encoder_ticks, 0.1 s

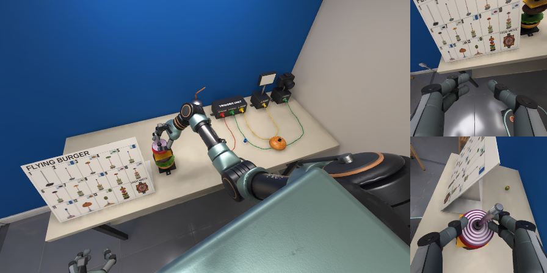R joints 27 0 71 41 -81 0, 619 -82 1067, 26 65 -71, 96 -10 25, 34, tips 0 -27 145, 12 23 146, -12 24 147. L joints -51 2 135 0 -37 69, 321 240 1046, 73 0 -69, -26 -93 -27, 32, tips 0 25 146, 12 -24 147, -12 -24 147. Torso joints 945. Base. Head -30 52. Camera 117 -37 1700, 53 -31 -79, -50 -87 0
2353,2044,2856,2514,1127,2047,34,0,-27,145,12,23,146,-12,24,147,1464,2066,3586,2049,1626,2838,32,0,25,146,12,-24,147,-12,-24,147,945,0,0,2048,1707,2639

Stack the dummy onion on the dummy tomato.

2356,2045,2854,2515,1127,2046,36,0,-29,146,12,23,146,-12,24,147,1465,2066,3586,2049,1625,2838,32,0,25,146,12,-25,147,-12,-25,147,945,0,0,2048,1707,2639
